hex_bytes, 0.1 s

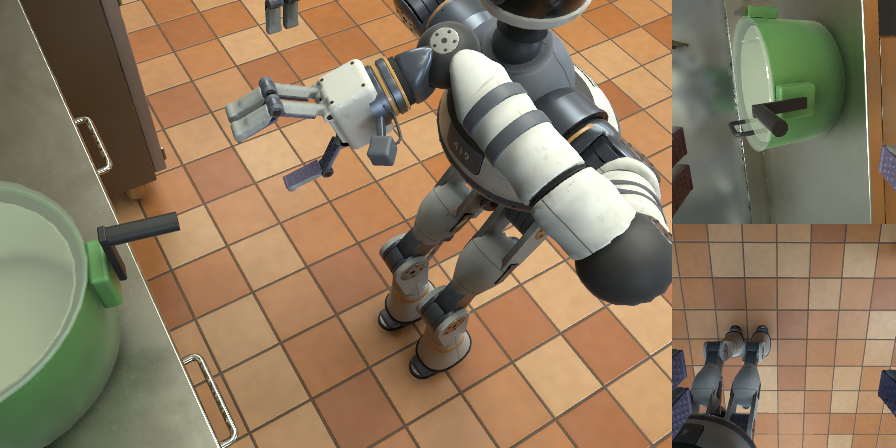R -80 536 735, 0 100 0, -50 0 87, 120. L -59 519 434, -86 42 -29, 40 91 13, 120. Camera 763, 4 83 56, 100 -5 0

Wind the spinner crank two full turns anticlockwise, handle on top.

done
